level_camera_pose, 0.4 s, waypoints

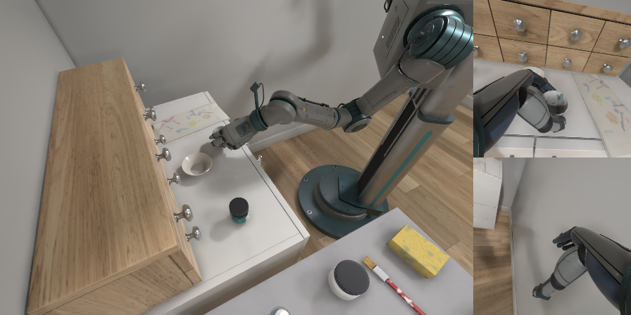R 448 253 1198, 0 100 0, -97 0 26, 93, tips 15 -10 122, 21 103 119, 4 105 123, -13 105 119, -28 101 98. L -75 494 534, -49 69 53, 73 0 68, 52, tips 15 -12 122, 23 -79 123, 7 -78 122, -9 -31 76, -18 -32 69. Camera 535, -4 75 66, 100 5 0
R612563550500600500403500526093t500500500i500500500m500500500r500500500l500500500 L481623383451569553573500568052t500500500i500500500m500500500r500500500l500500500

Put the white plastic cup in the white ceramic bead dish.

L478616379448569550569500572034t500490499i500509500m500507499r500501495l503501495
